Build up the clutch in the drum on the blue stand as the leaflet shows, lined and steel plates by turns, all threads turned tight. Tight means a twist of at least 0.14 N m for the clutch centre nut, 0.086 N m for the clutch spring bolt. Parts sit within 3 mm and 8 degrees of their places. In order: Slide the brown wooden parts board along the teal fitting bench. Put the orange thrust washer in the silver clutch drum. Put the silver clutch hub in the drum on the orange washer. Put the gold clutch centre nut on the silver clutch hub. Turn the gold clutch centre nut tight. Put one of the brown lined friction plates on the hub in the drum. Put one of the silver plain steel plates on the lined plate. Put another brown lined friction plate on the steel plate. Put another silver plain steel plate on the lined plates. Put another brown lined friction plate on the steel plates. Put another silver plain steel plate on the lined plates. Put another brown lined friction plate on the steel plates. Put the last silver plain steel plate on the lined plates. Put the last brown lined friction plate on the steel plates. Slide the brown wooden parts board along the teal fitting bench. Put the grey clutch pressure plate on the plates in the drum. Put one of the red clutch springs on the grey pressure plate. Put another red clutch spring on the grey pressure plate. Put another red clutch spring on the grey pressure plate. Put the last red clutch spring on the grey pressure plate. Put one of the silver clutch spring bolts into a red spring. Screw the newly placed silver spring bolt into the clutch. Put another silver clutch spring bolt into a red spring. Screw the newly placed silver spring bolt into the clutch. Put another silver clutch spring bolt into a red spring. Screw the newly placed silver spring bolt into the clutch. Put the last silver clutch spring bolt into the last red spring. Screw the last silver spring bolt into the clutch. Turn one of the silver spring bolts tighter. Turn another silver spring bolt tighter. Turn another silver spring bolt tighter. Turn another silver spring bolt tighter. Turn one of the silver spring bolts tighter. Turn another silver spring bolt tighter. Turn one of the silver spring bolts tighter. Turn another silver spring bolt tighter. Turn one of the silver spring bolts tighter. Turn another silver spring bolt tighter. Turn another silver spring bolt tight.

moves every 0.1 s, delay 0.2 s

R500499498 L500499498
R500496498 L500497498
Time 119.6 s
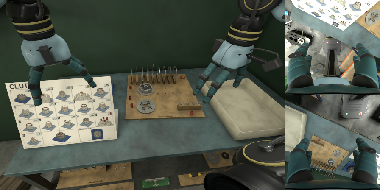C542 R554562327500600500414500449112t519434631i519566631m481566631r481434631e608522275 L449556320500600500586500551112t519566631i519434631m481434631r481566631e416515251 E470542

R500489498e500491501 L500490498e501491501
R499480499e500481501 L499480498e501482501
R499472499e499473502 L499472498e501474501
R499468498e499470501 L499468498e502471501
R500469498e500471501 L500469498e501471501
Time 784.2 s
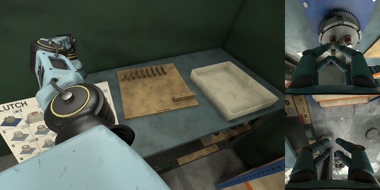C549 R615591227500600500525500403015t519484631i519515631m481516631r481484631e597548153 L411630386507592461598501519007t518512630i519489631m481492629r481502629e430557337 E558549

Lt500484493i500528484m500521488r500479487
Lt500481491i500531481m500524485r500477484
Lt500479489i500533478m500527482r500474481
Lt500478488i500535476m500529480r500473479
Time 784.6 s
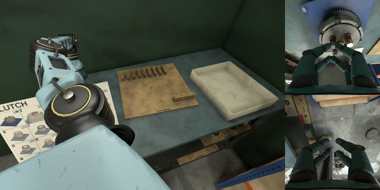C549 R616591227500600500525500403015t519484631i519515631m481516631r481484631e597548153 L411630386504592461599500510006t518512630i519489631m481492629r481502629e430557337 E558549

hold
L500499499501505500500
L499499499501512500500
L498499499501519500500
L498499499500524500500
L498499499500522500500e494500495
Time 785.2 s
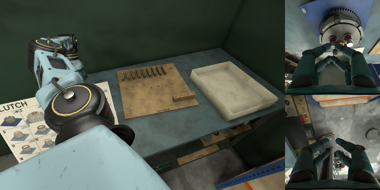C549 R616591227500600500525500403015t519484631i519515631m481516631r481484631e597548153 L411630386501592461600500504006t518512630i519489631m481492629r481502628e429556336 E558549

L498499499500515500500t500481491i500532479m500526484r500476483
L499499499t500479489i500535476m500529481r500473480
hold
hold
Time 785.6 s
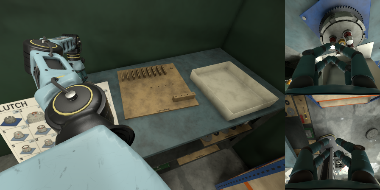C549 R616591227500600500525500403015t519484631i519515631m481516631r481484631e597548153 L410630386493592462599500483006t518512630i519489631m481492629r481502628e427556335 E558549

Lt500481491i500532479m500526484r500476483
Lt500479489i500535476m500529481r500473480
L500499499500503500500
L499499499500508500500
L499499499500513500500
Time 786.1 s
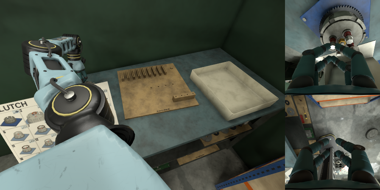C549 R616591227500600500525500403015t519484631i519515631m481516631r481484631e597548153 L410630386492592462598500481006t519512630i519489631m481492629r481502628e427556335 E558549

L498499499500516500500
L498499499500518500500t500481491i500532479m500526484r500476483
L498499499500518499500t500485493i500528483m500521488r500480487
L499499499500515499500t500486494i500526485m500520489r500481489
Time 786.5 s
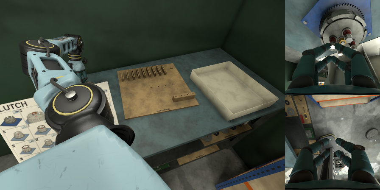C549 R616591227500600500525500403015t519484631i519515631m481516631r481484631e597548153 L409630386486592463594501467006t519512630i519489631m481492629r481502628e426555334 E558549

L499499499500510499500t500488495i500523487m500517491r500484491
Lt500490497i500520490m500513494r500488493
Lt500488495i500524487m500517491r500484490
Lt500485493i500527484m500520488r500481487
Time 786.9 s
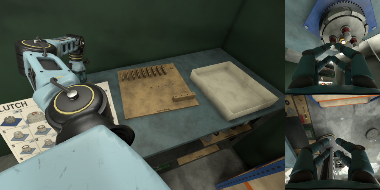C549 R616591227500600500525500403015t519484631i519515631m481516631r481484631e597548153 L409630386482592465589500455007t519513630i519489631m481492629r481502629e425555333 E558549

Lt499482492i500530482m500523486r500478485
Lt499480490i500532478m500526483r500475482
L500500499500504500500t499479488i500535475m500529480r500473479
L499499499500510500500
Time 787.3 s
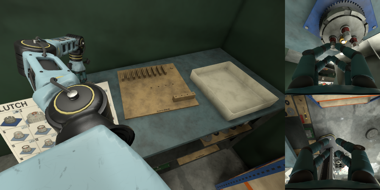C549 R616591226500600500525500403015t519484631i519515631m481516631r481484631e597548153 L409630386482592465589500454007t519512630i519489631m481492629r481502629e425555333 E558549

L499499499500516500500t500479489
L499499499500520500500r500473480
L499499499500518500500
L499499499
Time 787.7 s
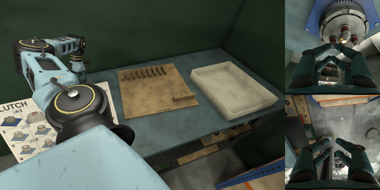C549 R616591226500600500525500403015t519484631i519515631m481516631r481484631e597548153 L408630386477592468581500441006t518512630i519490631m481492629r481502628e424554332 E558549

hold
hold
L500499499500501500500
hold
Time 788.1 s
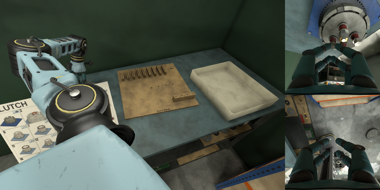C549 R616591226500600500525500403015t519484631i519515631m481516631r481484631e597548153 L408630387474592470576500435006t518512630i519490631m481492629r481502628e423553331 E558549

hold
L500499499500506500500
L499499499500512500500
L499499499500517500500e494500493
L499499500500518500500
L499499499500514499500
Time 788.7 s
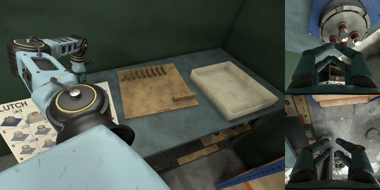C549 R616591226500600500525500403015t519484631i519515631m481516631r481484631e597548153 L408630387472592472571500430006t518512630i519490631m481492629r481502628e422553330 E558549

hold
hold
hold
hold
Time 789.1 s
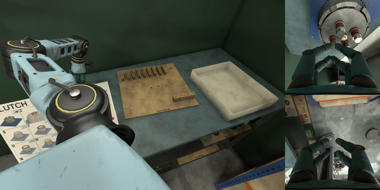C549 R616591226500600500525500403015t519484631i519515631m481516631r481484631e597548153 L407630387469592476561500421006t519512630i519490631m481492629r481502628e421553328 E558549

L500499499500506500500
L500499499500511500500
L499499500500516500500
L499499500500517500500
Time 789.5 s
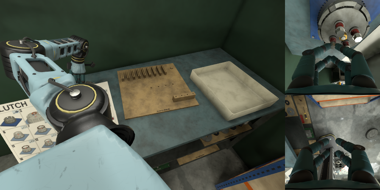C549 R616591226500600500525500403015t519484631i519515631m481516631r481484631e597548153 L407630387468592478557500418006t519512630i519490631m481492629r481502628e420552328 E558549

L500499499500513500500
L500499499
hold
hold
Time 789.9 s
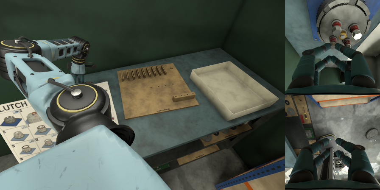C549 R616591226500600500525500403015t519484631i519515631m481516631r481484631e597548153 L407630388465592483544500410006t519512630i519490631m481492629r481502628e419551326 E558549

hold
L500499499500505500500
L500499499500509500500
L499499499500513500500
L499499499500514500500
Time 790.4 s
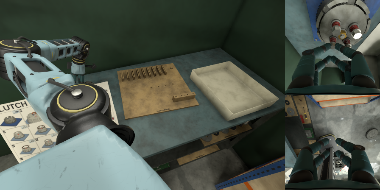C549 R616591226500600500525500403015t519484631i519515631m481516631r481484631e597548153 L407630388464592484542500409006t519512630i519490631m481492629r481502628e419551326 E558549

L500499499500511500500e496500495
hold
Lt500480490i501536474
hold
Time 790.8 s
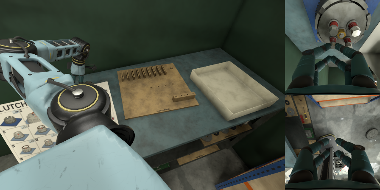C549 R616591226500600500525500403015t519484631i519515631m481516631r481484631e597548153 L407630388462592488530500405006t519512630i519490631m481492629r481502628e417550324 E558549

hold
L500499499500508499500
L500499499500514499500
L500499499500513500500
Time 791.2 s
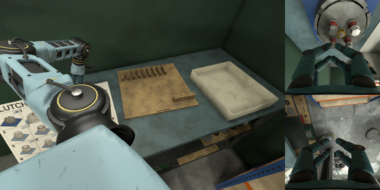C549 R616591226500600500525500403015t519484631i519515631m481516631r481484631e597548153 L407630388462592489528500404006t519512630i519490631m481492629r481502628e417551324 E558549

L500499499500509500500
hold
hold
hold
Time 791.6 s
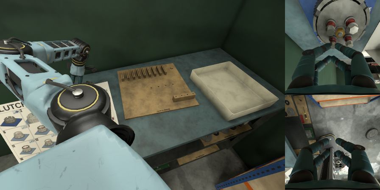C549 R616591226500600500525500403015t519484631i519515631m481516631r481484631e597548153 L407630389461592494517500401006t519512630i519490631m481492629r481502628e416550322 E558549

hold
Lt499489496i501520489m500516492r500485491
Lt500499500i500499500m500501500r500501500
Lt500502500i500498500m500498500r500502500
Lt500504500i500496500m500496500r500504500
Lt500505500i500497500m500496500r500503500
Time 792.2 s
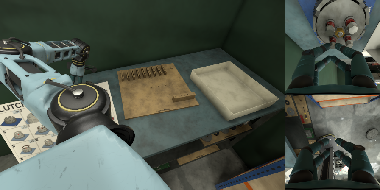C549 R616591227500600500525500403015t519484631i519515631m481516631r481484631e597548153 L407630389461592494516500401010t519513630i519487631m481491630r481504629e416550322 E558549

hold
Lt500500499i500497500m500497500r500503500
Lt500500501m500496501r500509501
Li500498500m500496501r500510502
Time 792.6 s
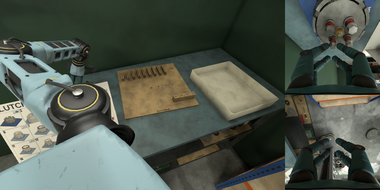C549 R616591227500600500525500403015t519484631i519515631m481516631r481484631e597548153 L407630389461592494516500401017t519517630i519484631m481487630r481507629e416550322 E558549

Lt500501501m500496501r500509502
Li500499500r500506501
Lt499501500
hold
